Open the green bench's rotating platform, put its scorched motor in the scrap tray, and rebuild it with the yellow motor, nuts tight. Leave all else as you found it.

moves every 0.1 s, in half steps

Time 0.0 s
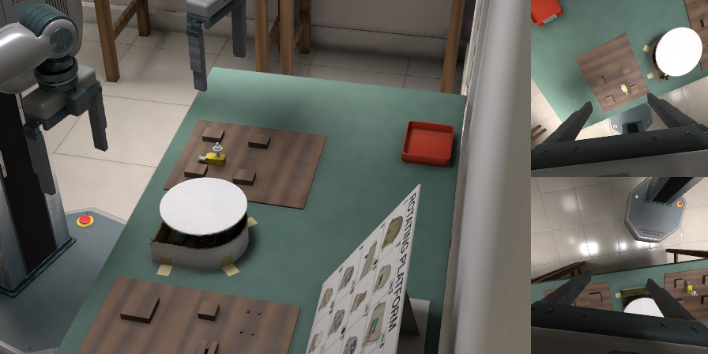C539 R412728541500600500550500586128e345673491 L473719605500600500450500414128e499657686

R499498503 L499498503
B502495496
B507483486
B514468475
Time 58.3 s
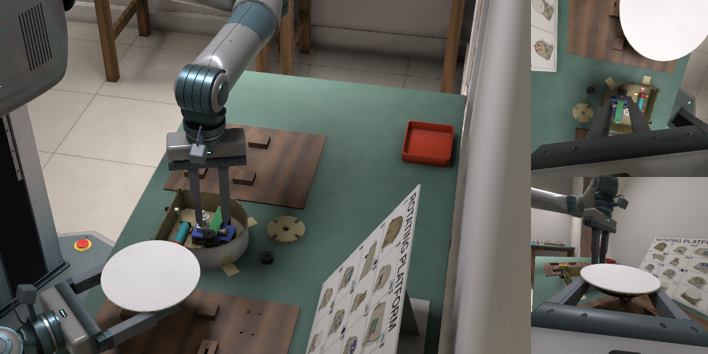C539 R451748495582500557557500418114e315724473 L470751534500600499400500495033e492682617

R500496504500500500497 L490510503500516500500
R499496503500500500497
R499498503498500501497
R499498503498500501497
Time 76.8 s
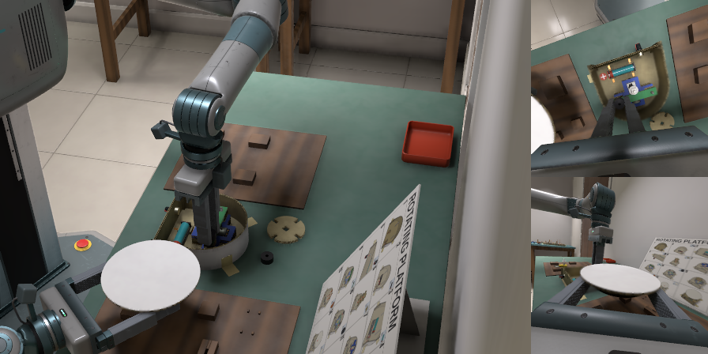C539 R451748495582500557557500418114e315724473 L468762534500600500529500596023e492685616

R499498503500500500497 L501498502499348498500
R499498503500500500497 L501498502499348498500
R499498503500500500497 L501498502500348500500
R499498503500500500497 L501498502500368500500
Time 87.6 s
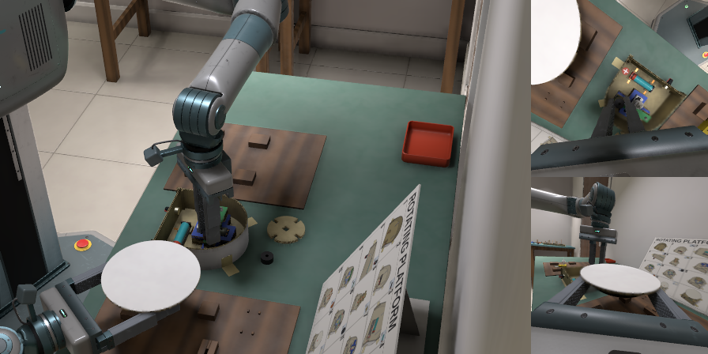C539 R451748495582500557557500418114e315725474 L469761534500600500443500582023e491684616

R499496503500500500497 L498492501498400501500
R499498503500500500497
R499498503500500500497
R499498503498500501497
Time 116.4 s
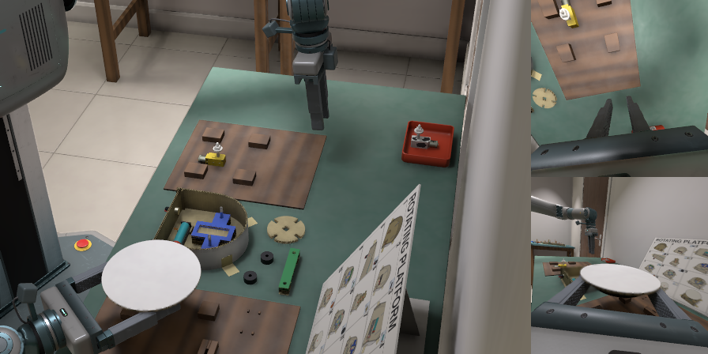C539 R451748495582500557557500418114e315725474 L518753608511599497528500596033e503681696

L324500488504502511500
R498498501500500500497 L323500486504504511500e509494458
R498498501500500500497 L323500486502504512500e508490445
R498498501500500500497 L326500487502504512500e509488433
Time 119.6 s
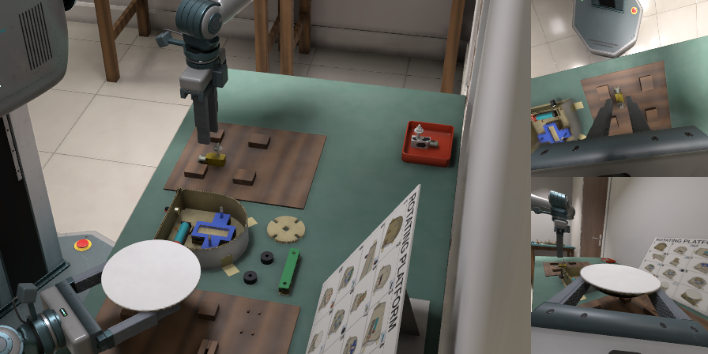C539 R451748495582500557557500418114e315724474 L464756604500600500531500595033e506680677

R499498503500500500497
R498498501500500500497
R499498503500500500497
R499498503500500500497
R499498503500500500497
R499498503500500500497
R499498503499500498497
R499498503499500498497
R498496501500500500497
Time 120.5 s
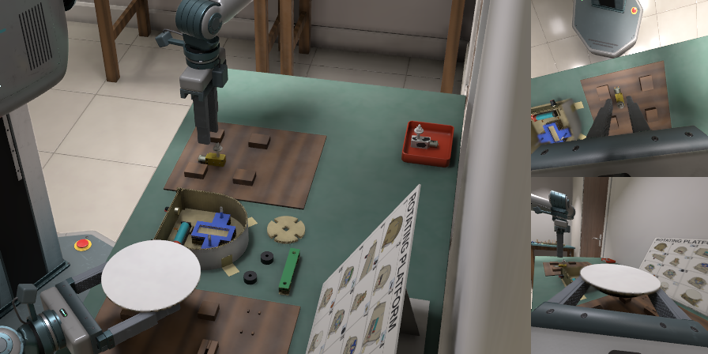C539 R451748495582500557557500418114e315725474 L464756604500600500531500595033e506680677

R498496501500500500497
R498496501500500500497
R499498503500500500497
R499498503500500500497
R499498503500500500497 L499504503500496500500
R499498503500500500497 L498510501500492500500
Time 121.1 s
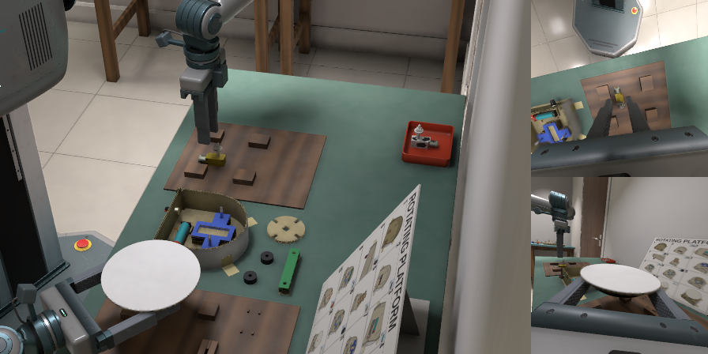C539 R451748495582500557557500418114e315725474 L464757604500600500530500595033e506680677

R499498503500500500497 L498528501500488500500
R501498502500500500497 L497548499500488500500
R501498502500500500497 L498564501500490500500
R499498503500500500497 L498566501e503540494
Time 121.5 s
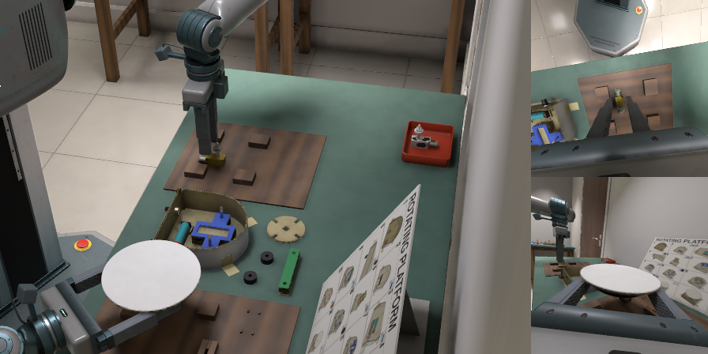C539 R451748495582500557557500418114e315725474 L464765603500600500524500597033e506685676

R499498503498500501497 L499554503e502530495
R498496501498500501497 L501534502
R498496501499500498497 L498518501
L500510500500500500467
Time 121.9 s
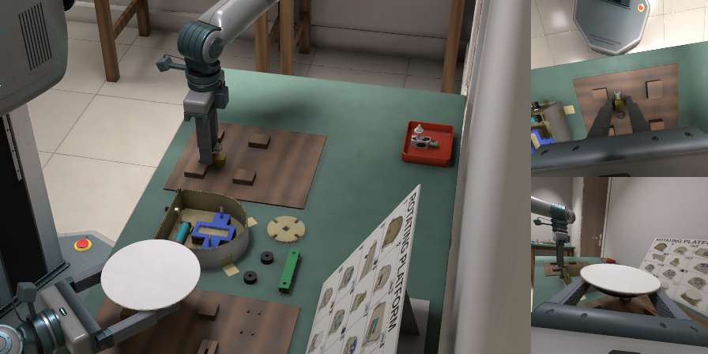C539 R451748495582500557557500418114e315724474 L464769603500600500524500597033e506688676

L501510502500500500500
R501500502500500500497
R501498502500500500497
R499498503500500500497
R501496502500500500497
R501498502500500500497
R501498502500500500497
R499498503500500500497
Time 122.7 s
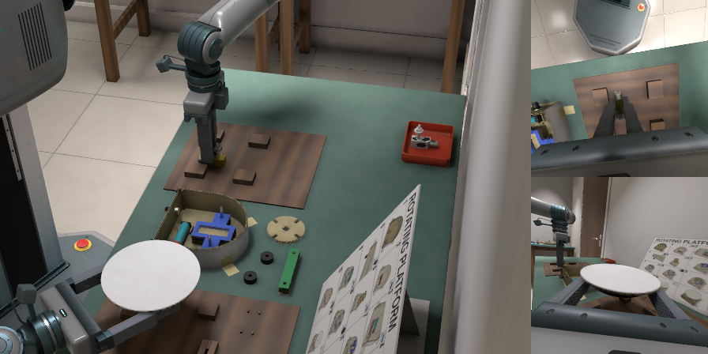C539 R451748495582499557557500418114e316725474 L464770603500600500524500597018e506688676

R499498503500500500497
R499496503498500501497
R501498502498500501497
R501498502500500500497
R501498502500500500497 L499506503
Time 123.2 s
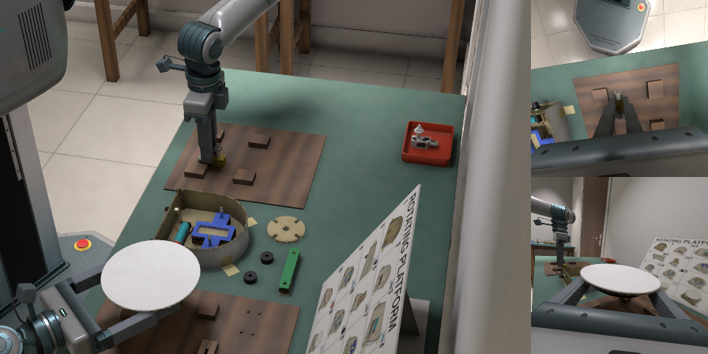C539 R451748495582500557557500418114e315725474 L464770603500600500524500597018e506688676

R499498503500500500497 L499502503
R499498503500500500497 L499492503
R499498503500500500497 L500472504
R499496503500500500497 L499448503
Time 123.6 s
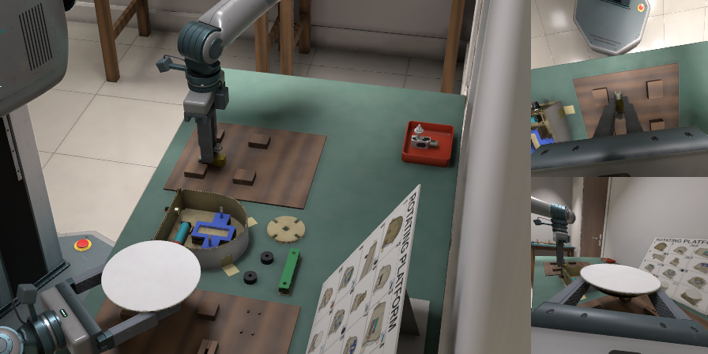C539 R451749495582500557557500418114e315725474 L464769603500600500524500597018e506688676

R499496503500500500497 L498420501500502500500
R499496503500500500497 L498408496500510500500
R499498503500500500497 L502414478500534500500e497446486
R499498503500500500497 L504434461500562500500e496458463
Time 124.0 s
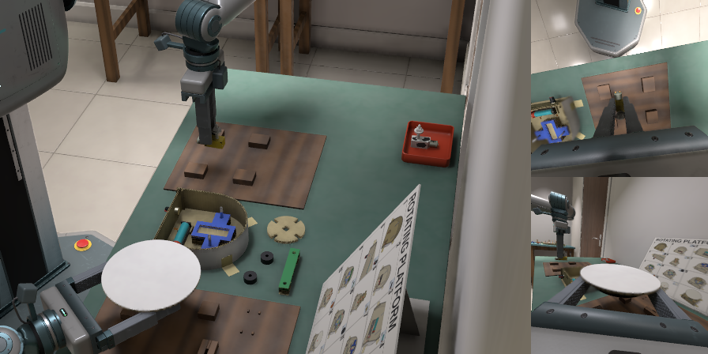C539 R451748495582500557557500418114e315725474 L464756602500600499529501596018e506680676

R498498501500500500497 L506460440500594500500e499478444
R498498501500500500497 L507482425500616500500e499496428
R498498501500500500497 L508492416500628500500e497506417
R499498503500500500497 L506498412499634498500e496510415
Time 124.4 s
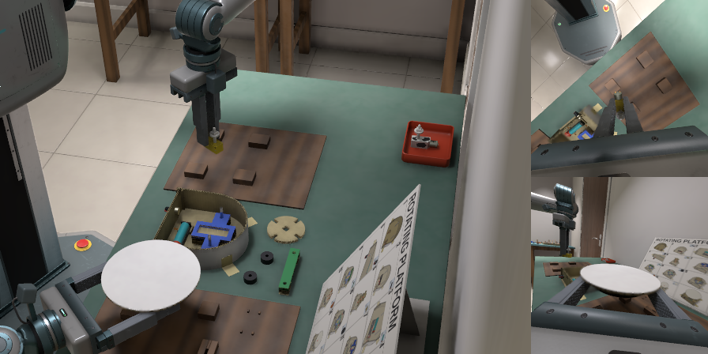C539 R451748495582500557557500418114e315725474 L466751591500600500577500564018e506677666

R499498503500500500497 L506498412497636499500e493514417
R499498503500500500497 L507500414497638499500e490512421
R499498503500500500497e505496497 L509498413498638501500
R499498503500500500497 L509498413497636499500
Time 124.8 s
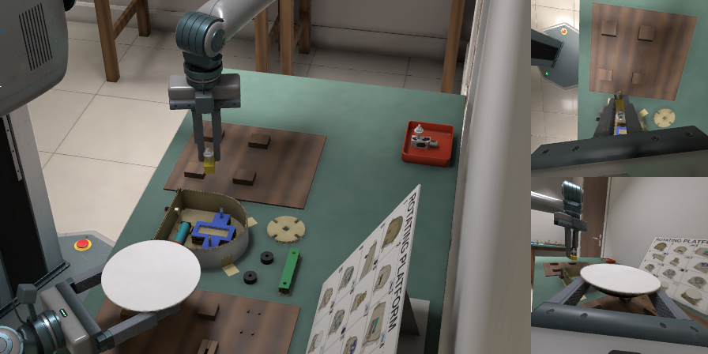C539 R451748495582500557557500418114e315725474 L467751577500600500600500493018e504679653

R499496503499500498497 L508498411497636499500
R499498503500500500497 L507500414497636499500
R499498503500500500497 L507498414499638498500
R499498503500500500497 L507498414499638498500
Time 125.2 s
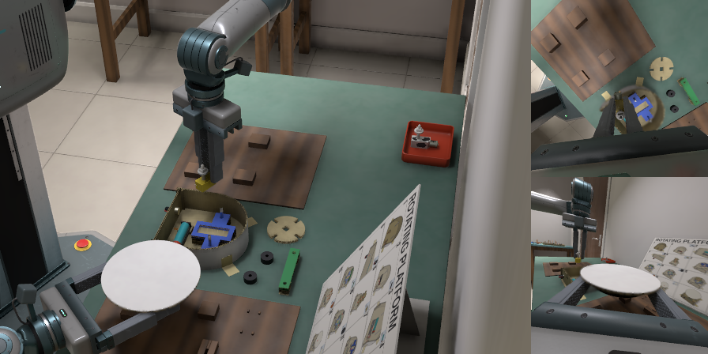C539 R451748495582500557557500418114e315724473 L469751562499600500568500426018e502681640

R499498503498500501497 L507498414499638498500e475508425
R499498503498500501497 L508502416499630498500
R500498504500500500497 L509512429497612499500
R500496504500500500497 L507524446497588499500
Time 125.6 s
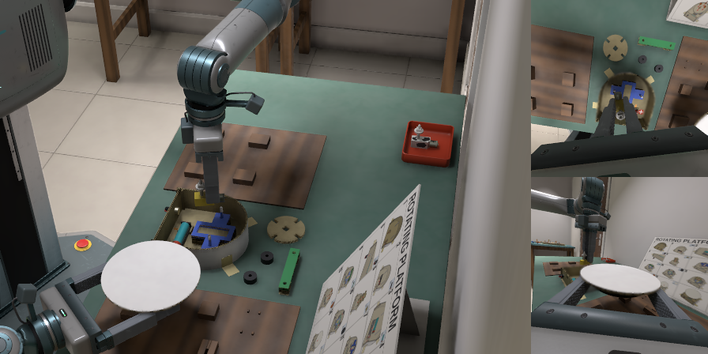C539 R451748495582500557557500418114e315724473 L470751548500600500501500400018e498683629

R500496504500500500497 L503540469497556499500
R500496504500500500497 L501550486500530500500
R499498503499500498497 L498546496
R499498503499500498497 L500534500
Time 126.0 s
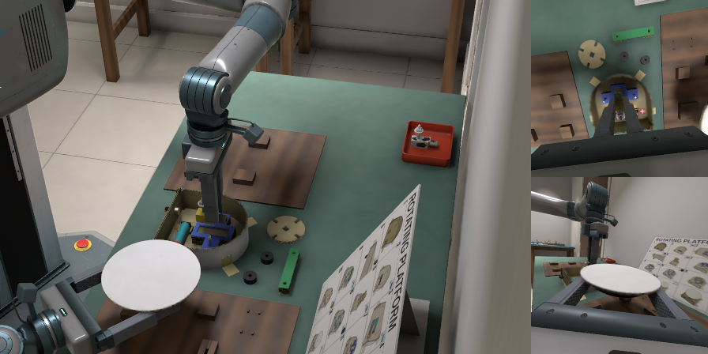C539 R451748495582500557557500418114e315724473 L470759544500600500477500403018e496688625

R499498503500500500497
R499498503500500500497
R499498503500500500497 L499500503
R499498503500500500497
R499498503500500500497
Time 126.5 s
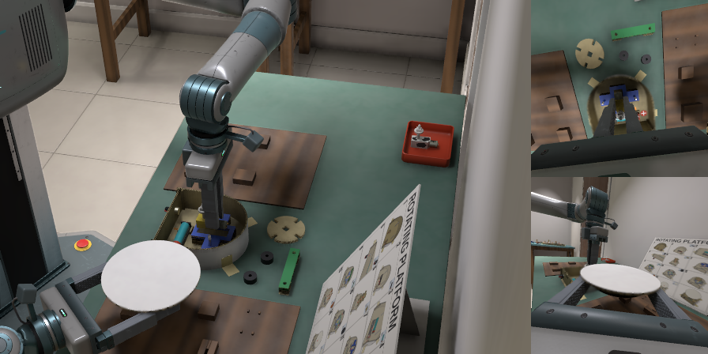C539 R451748495582500557557500418114e315724473 L470761544500600500476500403018e496689625

R499496503500500500497
R499496503500500500497
R499496503500500500497
R499498503500500500497
R499498503500500500497
R499498503500500500497
R499498503498500501497
R499498503498500501497
R499498503500500500497
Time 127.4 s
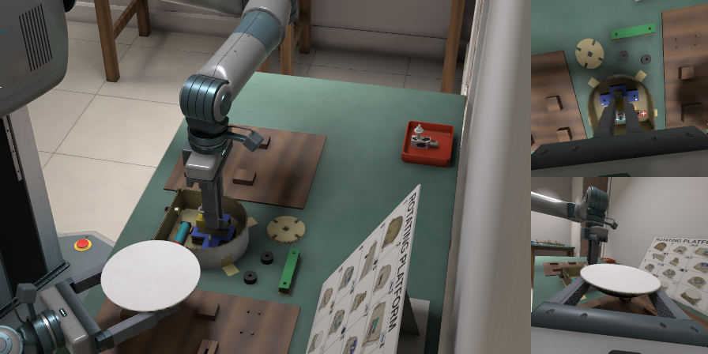C539 R451748495582500557557500418114e315724473 L470761544500600500477500403018e496689625

R499498503500500500497
R501496502500500500497
R501496502499500498497
R500496504499500498497
R500498504500500500497
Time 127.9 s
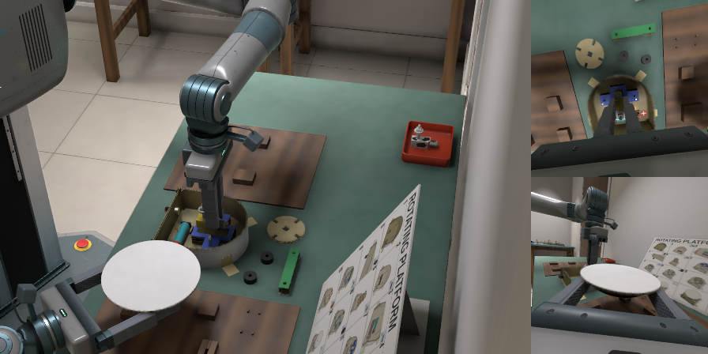C539 R451748495582500557557500418114e315724473 L470761544500600500477500403018e496689625

R499498503500500500497
R499498503500500500497 L499502503
R499498503500500500497 L499508503499498498500
R499498503500500500497 L499514503
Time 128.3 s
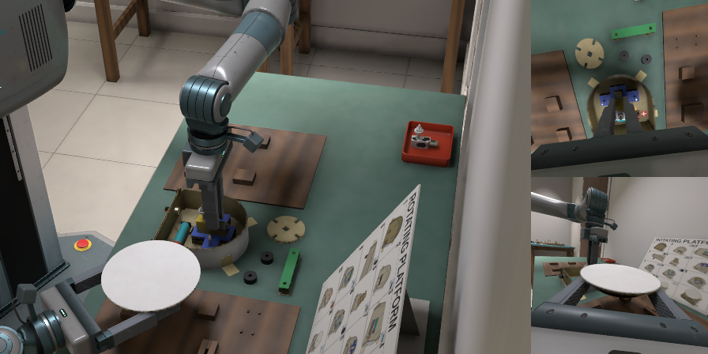C539 R451748495582500557557500418114e315724473 L470762544500600500477500403018e496689625

R499496503500500500497 L499516503
R499496503500500500497 L499514503
R499496503500500500497 L499510503
R499498503500500500497
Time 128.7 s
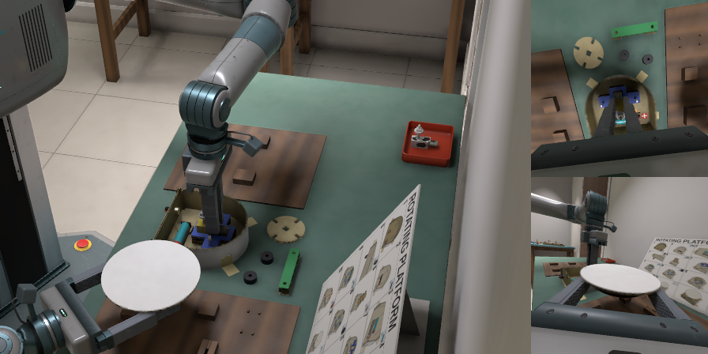C539 R451748495582500557557500418114e315724473 L470764544501600500477500403018e496691625

R499498503500500500497
R499498503500500500497
R499498503500500500497
R499498503498500501497
R499498503498500501497
R499496503500500500497
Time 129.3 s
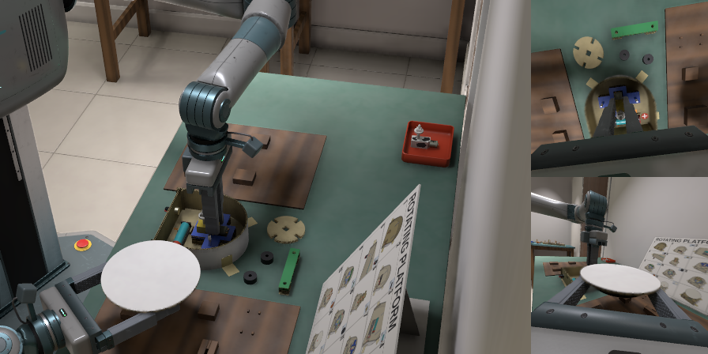C539 R451748495582500557557500418114e315724473 L470765544501600500477500403018e496691625

R499496503500500500497
R499496503499500498497 L499500503
R500498504499500498497 L499502503
R500498504500500500497 L499504503
R500498504500500500497 L499504503498502501500
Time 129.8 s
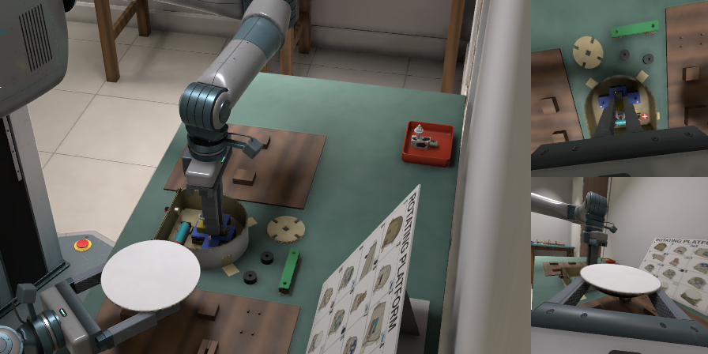C539 R451748495582500557557500418114e315724473 L470765544501600500477500403018e496691625

R499498503500500500497
R499498503500500500497 L499500503500502500515
R501498502500500500497 L499500503500500500500
R501496502500500500497
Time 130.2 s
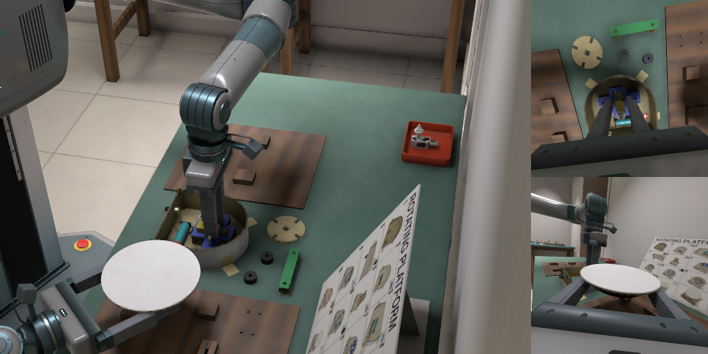C539 R451748495582500557557500418114e315724473 L470766544500600500477500403033e496692625

R499496503500500500497
R499496503500500500497
R499498503500500500497
R499498503500500500497
R499498503500500500497
R499498503500500500497
R499498503498500501497
R499498503498500501497
R499496503500500500497
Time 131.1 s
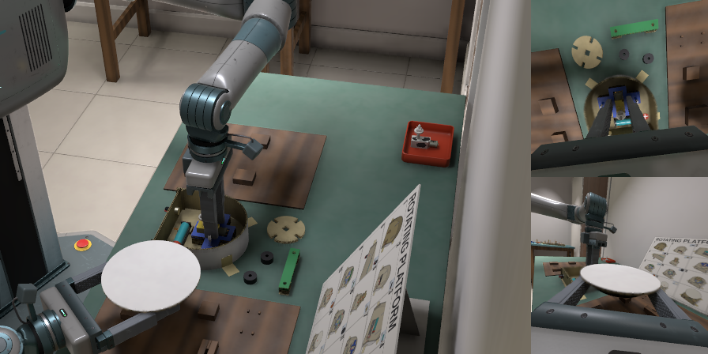C539 R451748495582500557557500418114e315724473 L470766544500600500477500403033e496692625

R499496503500500500497 L499496503
R499496503499500498497 L499486503
R499498503499500498497 L499470503500498500500
R499498503500500500497 L501444502500490500500
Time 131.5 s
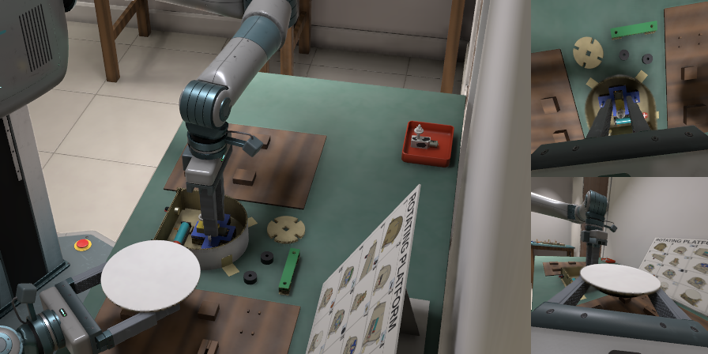C539 R451748495582500557557500418114e315724473 L470763544500600500477500403033e496691625

R499498503500500500497 L507424501500474500500
R499496503500500500497 L525424491500444500500
R499498503500500500497 L547438481500414500496
R499498503500500500497 L577466469500388500500
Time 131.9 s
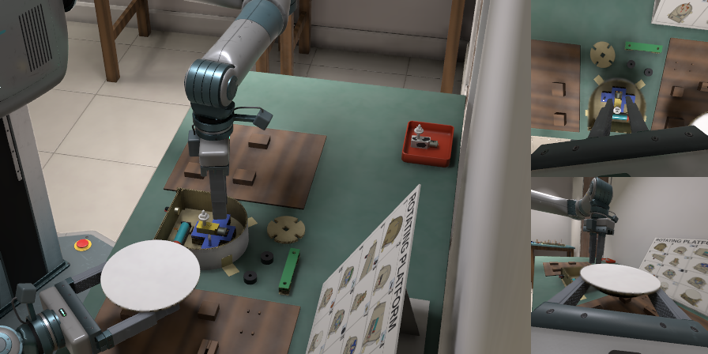C539 R451748495582500557557500418114e315724473 L475752542500600500510500400029e496685625

R501498502500500500497 L599486459498374501500
R501498502500500500497 L612500454498368501500e484500468
R500496504500500500497 L617506451500368500500e477504458
R499496503500500500497 L614510453499372498500e472506445
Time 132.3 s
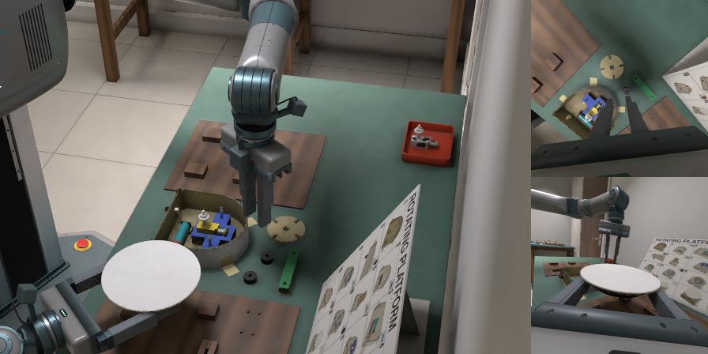C539 R451748495582500557557500418114e315724473 L493752534499600500574501432029e494684620

R499498503500500500497 L602518457499384498500e469512444
R499498503500500500497 L578536468499414498500e473524455
R499496503500500500497 L551548481499444498500
R500496504500500500497 L526550493498472496500
